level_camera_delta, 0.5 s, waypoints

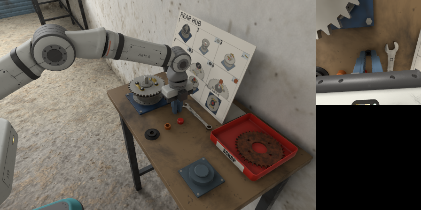R 50 590 661, -1 100 0, 87 0 49, 12. Base. Camera 605, -3 65 76, 100 4 0

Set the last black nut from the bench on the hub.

R487429516500523500497 B500500500
